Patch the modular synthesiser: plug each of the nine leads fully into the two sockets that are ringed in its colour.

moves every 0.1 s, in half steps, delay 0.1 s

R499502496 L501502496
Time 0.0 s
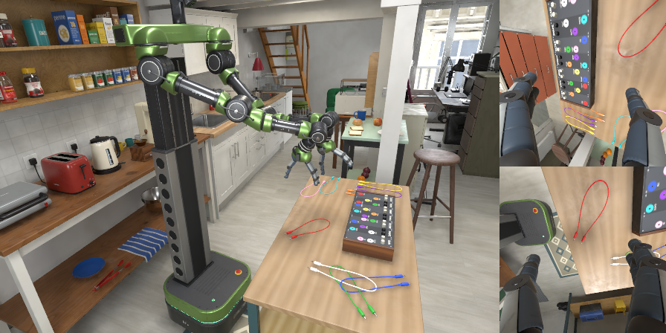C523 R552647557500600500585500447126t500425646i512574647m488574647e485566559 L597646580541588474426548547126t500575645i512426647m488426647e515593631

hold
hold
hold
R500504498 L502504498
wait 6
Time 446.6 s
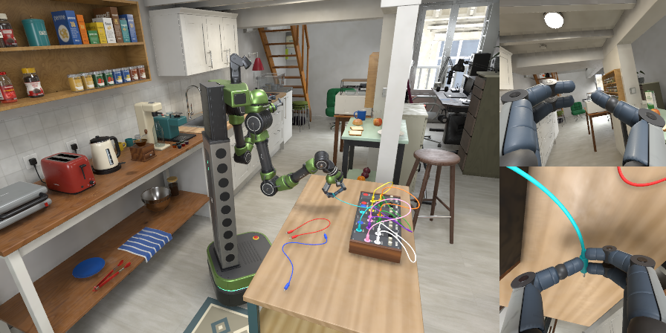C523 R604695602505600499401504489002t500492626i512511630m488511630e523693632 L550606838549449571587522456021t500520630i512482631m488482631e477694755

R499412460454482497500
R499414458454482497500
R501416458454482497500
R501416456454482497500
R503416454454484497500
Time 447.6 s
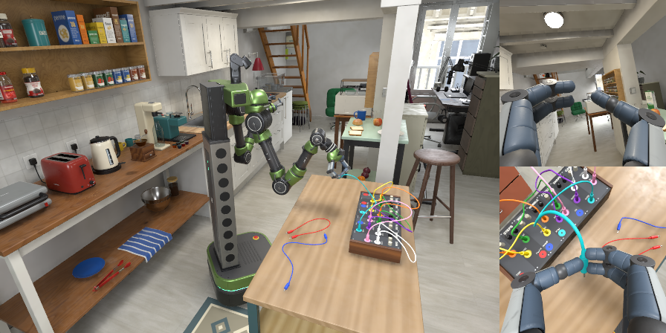C523 R607659582518579442407495464001t500492626i512511630m488511630e539688625 L550606838549449571587522456021t500520630i512482631m488482631e477694755

R520402406464480487500
R523404401466480487500
R529408397468480487500
R535412395468482487500
R545420393470482487500
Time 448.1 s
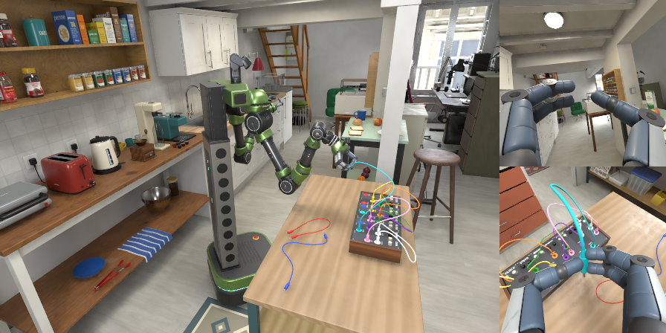C523 R612639562533562429412493453001t500492626i512511630m488511630e547681613 L550606838549449571587522456021t500520630i512482631m488482631e477694755

R555432391472484487500
R567446392478486489500
R581462394484488492500
R593482398
R602506409494494496500
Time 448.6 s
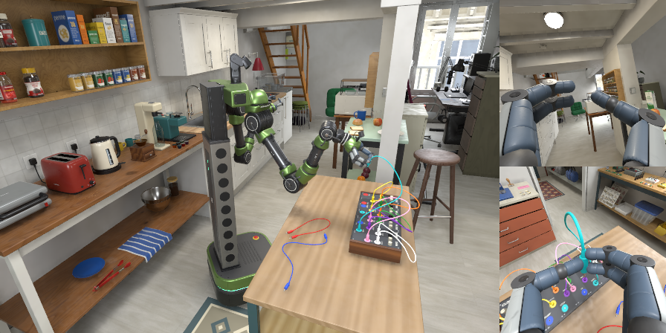C523 R627627541544549424416491446001t500492626i512511630m488511630e553673601 L550606838549449571587522456021t500520630i512482631m488482631e477694755

R604538433494492496500
R595566462494490494500
R562590508490488492500
R525606547488486490500
R492612576484484488500
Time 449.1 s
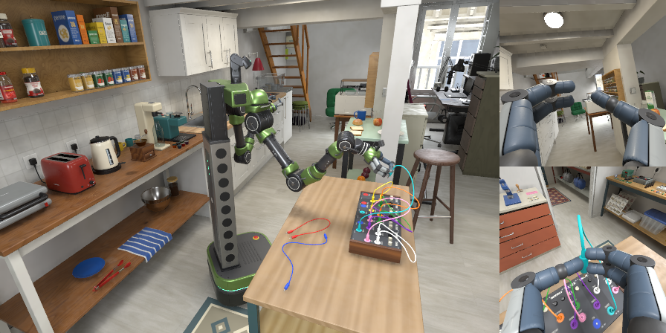C523 R643639535550543425420491441001t500492626i512511630m488511630e552675604 L550606838549449571587522456021t500520630i512482631m488482631e477694755

R474610589482482488500
R464608593480480483500
R462606593478476481500
R462608591479474479500
R460608587477474477500
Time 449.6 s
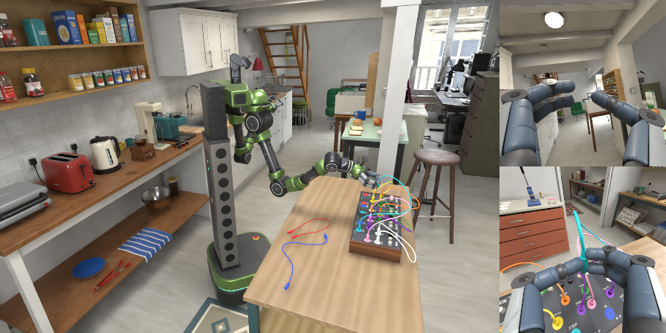C523 R638660554565526429428491431001t500492626i512511630m488511630e529691624 L550606838549449571587522456021t500520630i512482631m488482631e477694755

R462614575477476477500
R464620559479478477500
R473618535484486484500
R482610518490492490500
R492592504496496496500
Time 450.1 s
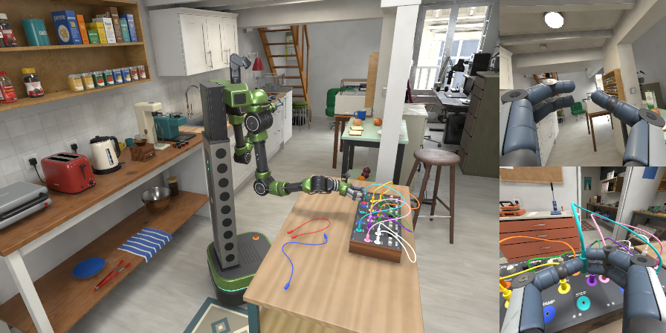C523 R632683566576508436437490423001t500492626i512511630m488511630e510695638 L550606838549449571587522456021t500520630i512482631m488482631e477694755

R498572500
R498548498
hold
hold
hold
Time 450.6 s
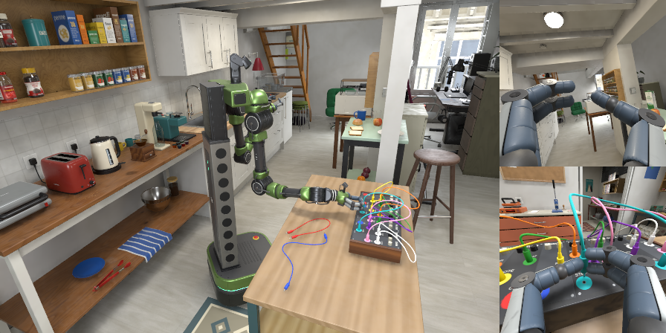C523 R632692567577507437437490423001t500492626i512511630m488511630e509695639 L550606838549449571587522456021t500520630i512482631m488482631e477694755

R500502496
hold
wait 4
R496502500500500498500
R494506502500500496500
R492508504500500494500
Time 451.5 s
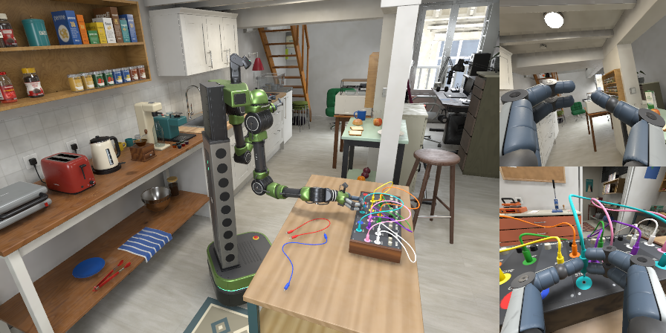C523 R632693567577507437437491423001t500492626i512511630m488511630e508695639 L550606838549449571587522456021t500520630i512482631m488482631e477694755

R494510502
R496510498
R500512496
R502512494
R502512494
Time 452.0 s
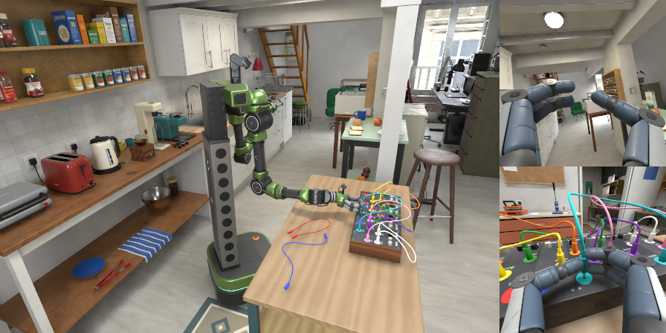C523 R631694567577505437437492423001t500492626i512511630m488511630e508695640 L550606838549449571587522456021t500520630i512482631m488482631e477694755

R502514496
hold
hold
R500508496
hold
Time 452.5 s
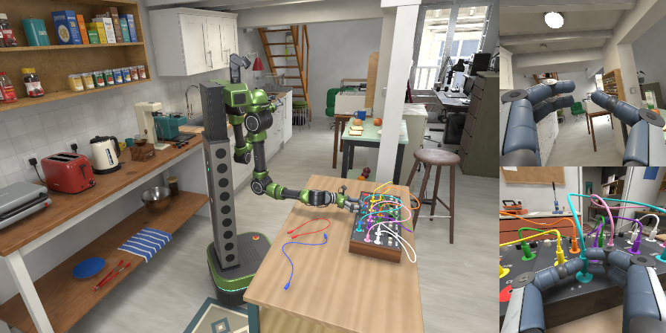C523 R631695567577505437437492423001t500493625i512511630m488511630e508695639 L550606838549449571587522456021t500520630i512482631m488482631e477694755

hold
hold
R502506496
R502508496
R502510494
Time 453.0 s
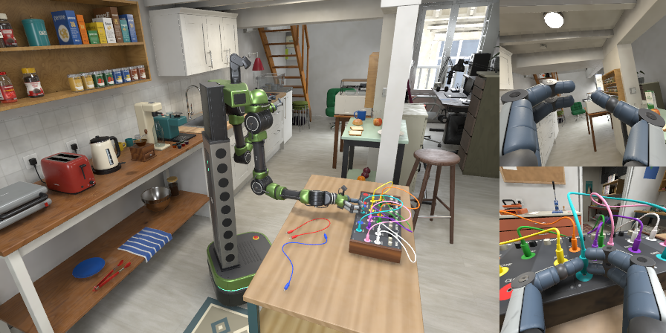C523 R631696567577506437437492423001t500493625i512511630m488511630e508695639 L550606838549449571587522456021t500520630i512482631m488482631e477694755

R500512496
hold
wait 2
R500510496
R500514496
R500520496
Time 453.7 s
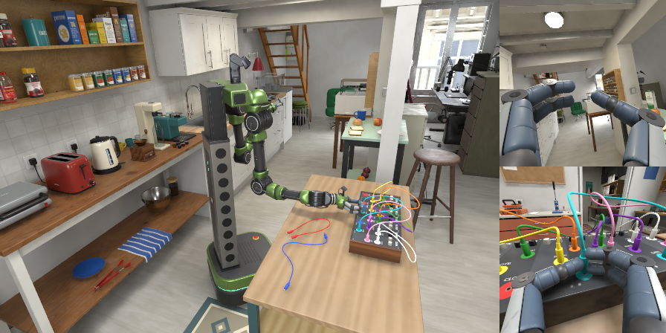C523 R631697567577505437437492423001t500493625i512511630m488511630e508695639 L550606838549449571587522456021t500520630i512482631m488482631e477694755

R498524498
R498528498
R498524498
R496530500
R496534500
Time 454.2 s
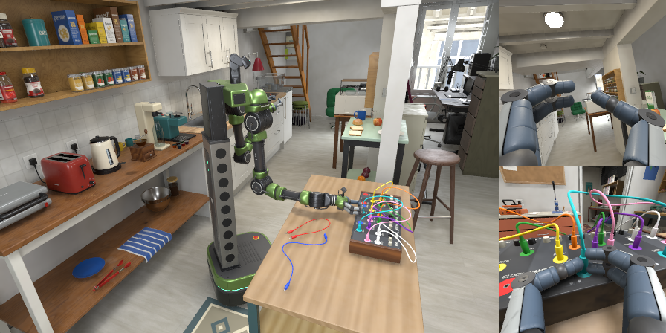C523 R631698567577504437437492423001t500492626i512511630m488511630e508695639 L549606839549449571587522456021t500520630i512482631m488482631e477694755

R496538500
R496544500
R496548500
R500504496500500500500
R500504496
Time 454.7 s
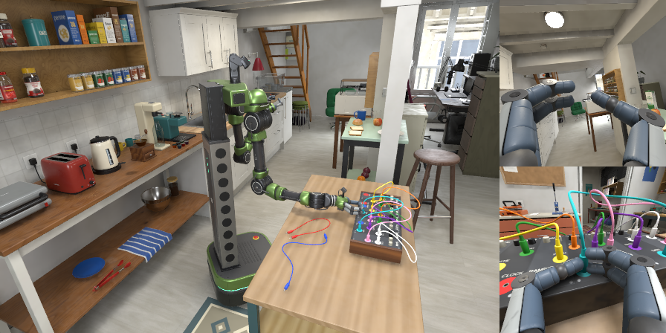C523 R632698567577503436437491423002t500492626i512511631m488511630e509695639 L549606839548449571587522456021t500520630i512482631m488482631e477694755

hold
hold
hold
hold
R498500498
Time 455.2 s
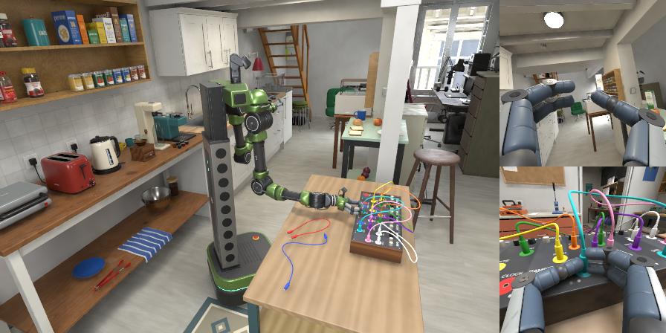C523 R632698566577504436437491423002t500492626i512511631m488511630e508695639 L550606838549449571587522456021t500520630i512482631m488482631e477694755

hold
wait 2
Rt500517487i500484489m500483489
Rt500508494i500491494m500490494
Rt500495501i500502498m500502498
Rt500488504i500507500m500507500
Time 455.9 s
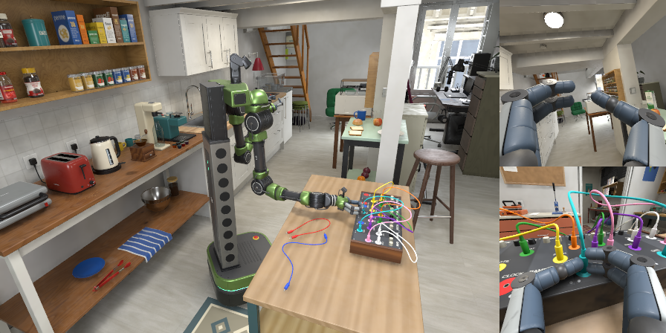C523 R632698566577504436437491423003t500491626i512512630m488512630e508695639 L550606838549449571587522456021t500520630i512482631m488482631e477694755

Rt500488504i500508500m500508500
Rt500491503
Rt500497501i500502501m500502501
hold
R490502504t500501500
R471502519
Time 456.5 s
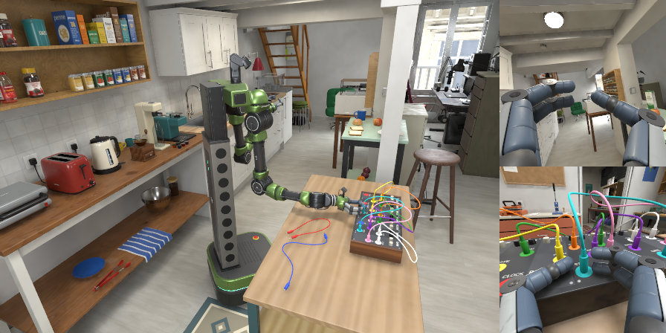C523 R632698566577503436437491423022t500480630i512519631m488519631e508695639 L550606838549449571587522456021t500520630i512482631m488482631e477694755

R453494535504500502500
R445480543508504502500
R447462539516506506500
R457454525526512509500
R464458507534516513500
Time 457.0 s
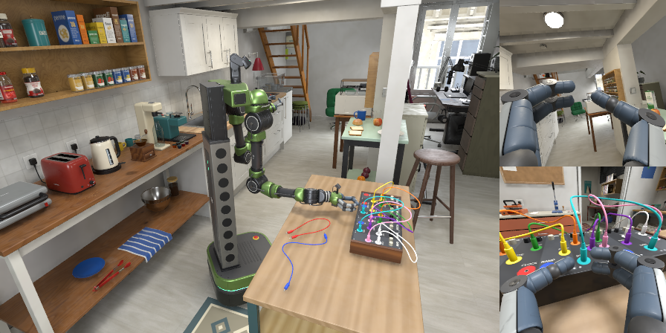C523 R623694574576509435436494424021t500481630i512518631m488519631e499694646 L550606838549449571587522456021t500520630i512482631m488482631e477694755

R464474489540518515500
R461490475542520515500
R457504465544520515500
R455510461544520515500
R455514461544520517500
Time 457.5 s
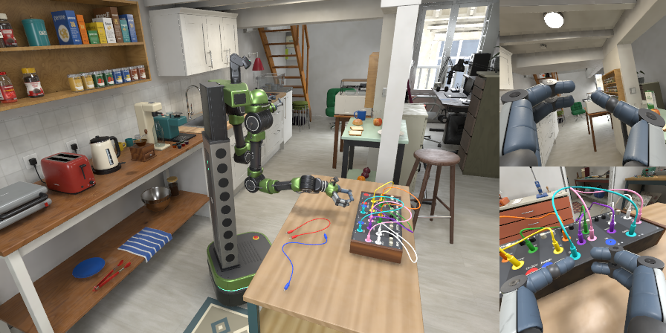C523 R615690571565534432427507432021t500481630i512518631m488519631e499694646 L550606838549449571587522456021t500520630i512482631m488482631e477694755

R457514461544520517500
R457516461544520517500
R457514459544520517500
R457516459544520517500
R457516459542520517500
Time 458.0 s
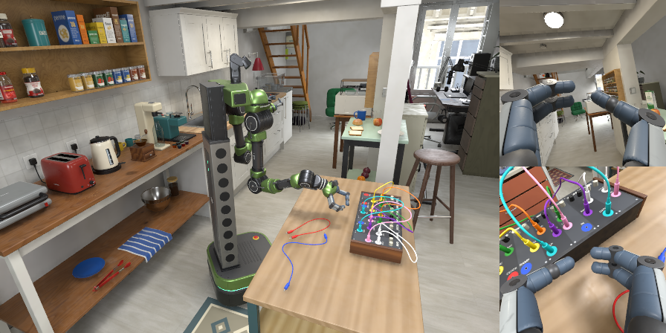C523 R607694564551561439417516447021t500481630i512518631m488519631e505695641 L550606838549449571587522456021t500520630i512482631m488482631e477694755

R457516461544520517500
R457516459544520517500
R457514459544520517500
R457514459542520517500
R457516459542520517500
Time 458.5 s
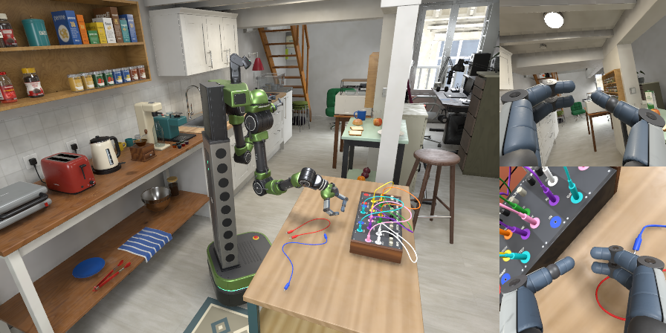C523 R598697556535582455409520464021t500481630i512518631m488519631e513694632 L550606838549449571587522456021t500520630i512482631m488482631e477694755

R457516459544520517500
R457516459544520517500
R457516459544520517500
R457516459544520517500
R457518457544520517500
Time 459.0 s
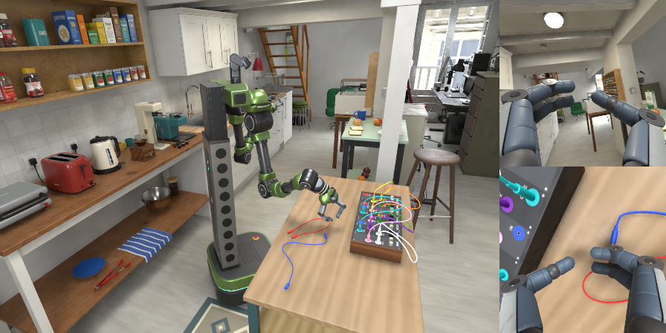C523 R589701549520595478403517483021t500481630i512518631m488519631e520692619 L550606838549449571587522456021t500520630i512482631m488482631e477694755

R457518457542518517500
R459520459542518517500
R465526465540518515500
R473536473536516513500
R482548482526512509500
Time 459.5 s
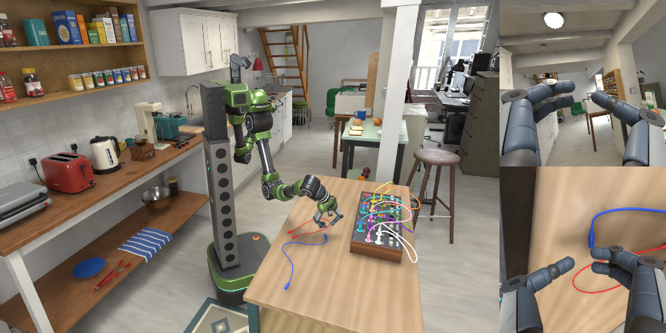C523 R581705542508600505400508500021t500481630i512518631m488519631e523687607 L550606838549449571587522456021t500520630i512482631m488482631e477694755

R490550490516506506500
R496538496
hold
hold
hold
